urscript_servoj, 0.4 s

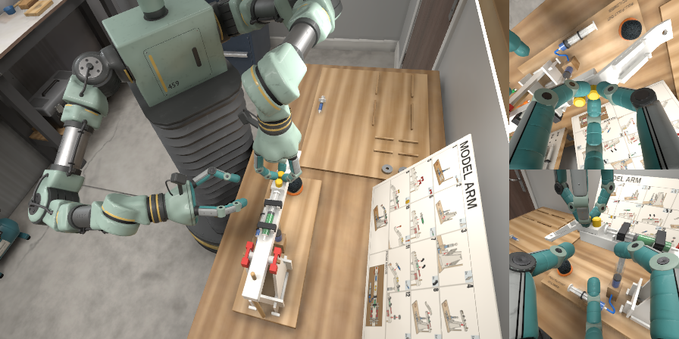R joints 56 45 -47 105 -83 51 -111, 546 -68 238, 27 94 -22, 80 -35 -49, 53, tips 0 -35 147, 30 18 147, -30 17 146. L joints 114 11 -103 71 -100 108 156, 560 38 252, 2 -1 -100, -69 72 -2, 10, tips 0 12 146, 11 -7 146, -12 -7 146. Torso joints 360. Base. Camera 896 -141 799, -56 20 -81, 50 85 -13
servoj([0.9796, 0.7895, -0.8176, 1.8333, -1.4461, 0.8842, -1.9372]) # right
rq_move(159) # right
set_thumb([0.000, -0.035, 0.147]) # right
set_index([0.030, 0.018, 0.147]) # right
set_middle([-0.030, 0.017, 0.146]) # right
servoj([1.9915, 0.1975, -1.8041, 1.2362, -1.7501, 1.8885, 2.7230]) # left
rq_move(236) # left
set_thumb([0.000, 0.012, 0.146]) # left
set_index([0.011, -0.007, 0.146]) # left
set_middle([-0.012, -0.007, 0.146]) # left
set_torso([0.360])
set_base([0.000, 0.000, 0.0000])

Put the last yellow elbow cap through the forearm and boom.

rq_move(158) # right
set_index([0.031, 0.017, 0.147]) # right
servoj([1.9915, 0.1978, -1.8036, 1.2377, -1.7498, 1.8885, 2.7244]) # left
rq_move(240) # left
set_thumb([0.000, 0.013, 0.146]) # left
set_index([0.011, -0.008, 0.146]) # left
set_middle([-0.013, -0.007, 0.146]) # left
set_base([0.000, 0.000, -0.0002])
